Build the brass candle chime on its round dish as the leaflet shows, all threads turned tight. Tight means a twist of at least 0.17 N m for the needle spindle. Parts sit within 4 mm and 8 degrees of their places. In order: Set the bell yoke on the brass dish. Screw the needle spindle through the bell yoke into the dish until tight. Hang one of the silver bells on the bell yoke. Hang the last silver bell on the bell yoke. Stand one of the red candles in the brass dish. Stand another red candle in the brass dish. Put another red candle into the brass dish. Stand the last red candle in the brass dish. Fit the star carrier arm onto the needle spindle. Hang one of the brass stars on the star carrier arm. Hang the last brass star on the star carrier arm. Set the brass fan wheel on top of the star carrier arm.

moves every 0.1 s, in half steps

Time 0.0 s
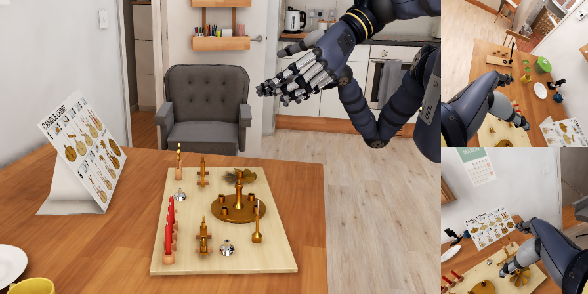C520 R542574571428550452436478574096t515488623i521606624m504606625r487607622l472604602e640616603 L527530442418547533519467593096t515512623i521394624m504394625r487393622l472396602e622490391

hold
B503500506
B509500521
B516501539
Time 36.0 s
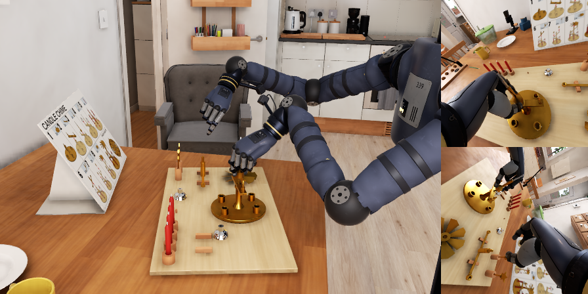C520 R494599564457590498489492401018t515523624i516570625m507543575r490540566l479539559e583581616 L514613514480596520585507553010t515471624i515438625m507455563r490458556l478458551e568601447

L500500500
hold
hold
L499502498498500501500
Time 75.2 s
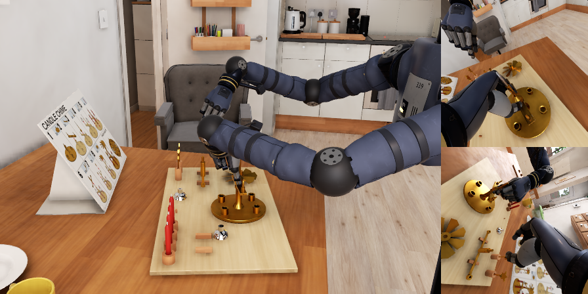C520 R494599564457590498489492401018t515523624i516570625m507543575r490540566l479539559e583581616 L514618514528596504492507401008t516469624i515436626m507455563r490457556l478458551e554577437

L501500502501542502500
L503500500500522503500
L502500499498508501500
hold
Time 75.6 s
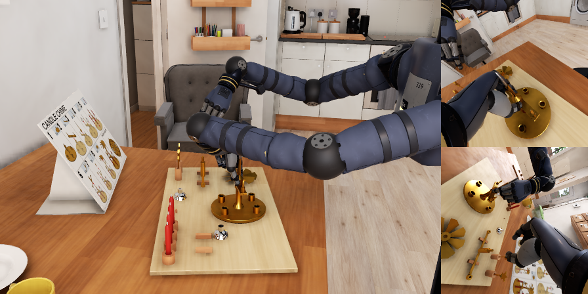C520 R494599564457590498489492401018t515523624i516570625m507543575r490540566l479539559e583581616 L514618514528596499472507404008t515469624i515436626m507455563r490457556l478458551e552574445

hold
Lt501491498i502511497
Lt500497499i500504499
Lt500501500i500499500
L502500499498496501500t500502500i500498500
L500500497498478501500t500503500i500497500
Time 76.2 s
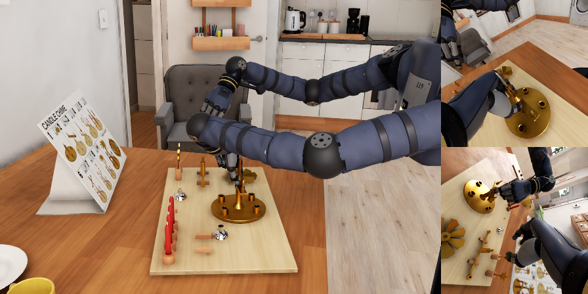C520 R494599564457590498489492401018t515523624i516570625m507543575r490540566l479539559e583581616 L514618514528596499472507404011t514471624i515434626m507455563r490457556l478458551e552574445

L499498496500454500500t500504500i500496500
L501496494500428500500t501504500m500501505r500502504l500501501e525526396
L502498493501410502500m500501506r500501503l501502505
L504498495501408502500m499500506r500502507l500501504
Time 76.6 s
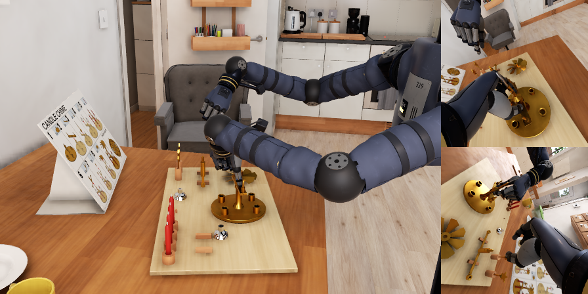C520 R494599564457590498489492401018t515523624i516570625m507543575r490540566l479539559e583581616 L514618514525596511521506402017t515476624i515431626m507456567r490458558l478460553e557579426

L505498496503414500500m499500506r500501504l500501502
L503498498502418499500m500500505r500500504l500500502e527516450
L504500499502420499500m500501503r500500502
L504500499500420500500m500500502r500500502
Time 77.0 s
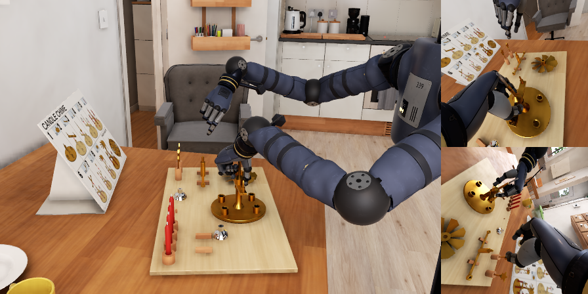C520 R494599564457590498489492401018t515523624i516570625m507543575r490540566l479539559e583581616 L514618514514596524573506432017t515476624i515430626m506457573r490459564l478460557e563582415

L506500498500416500500r500500502l500500502
L506500501500406500500r500500502
L503500500500398500500r500501501
L502500503498394501500l501500501
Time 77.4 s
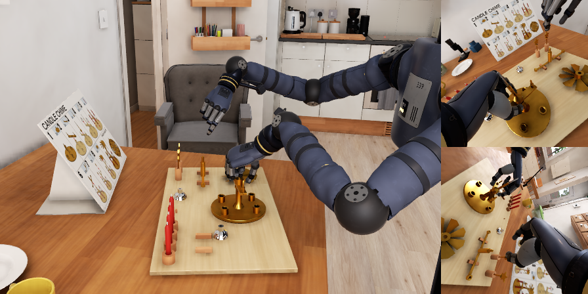C520 R494599564457590498489492401018t515523624i516570625m507543575r490540566l479539559e583581616 L515617513496596528600507493018t515476624i515430626m506457574r490459566l478460558e564591422

L504502502498404501500t500495500i500506500l501501501
L505504504497424500500
L503504500497450500500t500495500i500507500e495506561
L502504499497472500500t500496500i501507500
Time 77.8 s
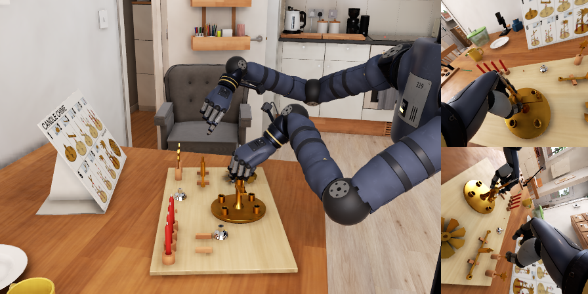C520 R494599564457590498489492401018t515523624i516570625m507543575r490540566l479539559e583581616 L515618514481596522588507547011t515472624i515435626m506457574r490460566l479461559e564596439

L500502500499488498500t499500500i500503499
L500502500499498498500t500495499i501506498
L500502500499512498500t501490497i501511496m500500497r500500497l500499498
L499502498499530498500t502486496i502514496l501500497
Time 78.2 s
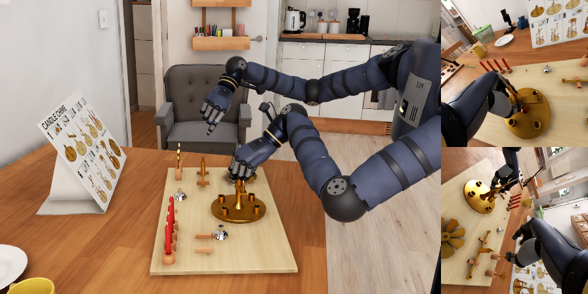C520 R494599564457590498489492401018t515523624i516570625m507543575r490540566l479539559e583581616 L515618514481596521587507549009t515471624i515437626m506456573r490460565l479461559e564595440

L498500497500552500500m500500497r500500497l501499497
L498500497500574500500m500500497r500500497l501499498e504480415
L496502498500588500500t500488497m500500497r500500497l500500498
L496502498500592500500m500500497r500500497l500500498
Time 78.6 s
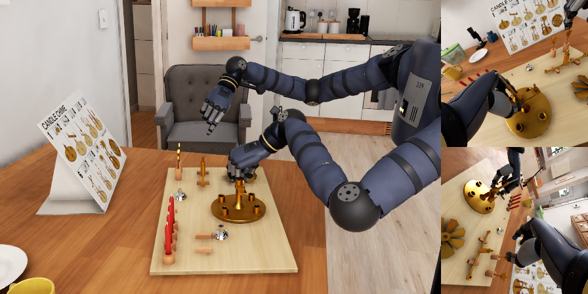C520 R494599564457590498489492401018t515523624i516570625m507543575r490540566l479539559e583581616 L514618513493596527600507501008t516470624i515437626m506456569r490460561l479460555e564592424

L497502500502590499500e500458433
L497502502502588499500m500500497r500499497l500499498
L498502501502586499500
L498502501502584499500m500500497l500499498
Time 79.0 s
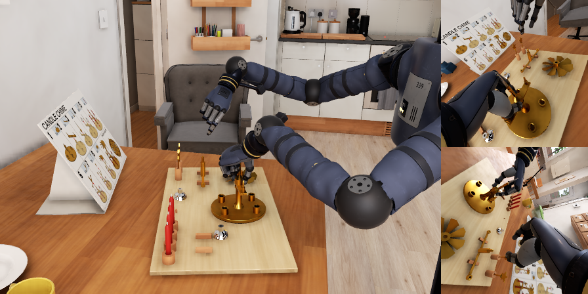C520 R494599564457590498489492401018t515523624i516570625m507543575r490540566l479539559e583581616 L514618514511596525580507440008t516470624i515437626m507456566r490459558l479459553e563582414

L497502502500580500500m500500497r500499499
L497502502500580500500
L497502502500582497500
L498502504502586499500m500499499r499499499l500499499
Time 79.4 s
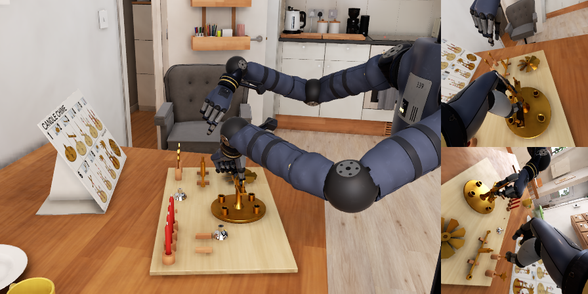C520 R494599564457590498489492401018t515523624i516570625m507543575r490540566l479539559e583581616 L514618514524596515532506405008t516469624i515437626m507456563r490459557l478459552e558579423

L501502504500588500500
L502500503500576500500
L502500503500556500500
L503500500500534500500
